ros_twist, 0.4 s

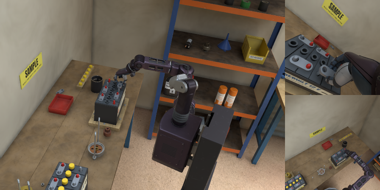R 509 -362 992, 0 0 -100, 99 10 0, 20, tips 12 22 104, 20 54 105, 5 56 105, -8 35 47, -18 35 43. Base. Camera -104 966 2011, 26 -76 -59, -90 -41 13

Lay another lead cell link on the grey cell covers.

twist: {linear: {x: 0.003, y: -0.001, z: -0.047}, angular: {x: -0.02, y: -0.01, z: 0.05}}
gripper: {position: 0.005}
thumb: {thumb_x: 0.000, thumb_y: 0.000, thumb_z: 0.000}
index: {index_x: 0.000, index_y: 0.000, index_z: 0.000}
middle: {middle_x: 0.000, middle_y: 0.000, middle_z: 0.000}
ring: {ring_x: 0.000, ring_y: 0.000, ring_z: 0.000}
little: {little_x: 0.000, little_y: 0.000, little_z: 0.000}
cmd_vel: {linear: {x: 0.000, y: 0.000}, angular: {z: 0.000}}
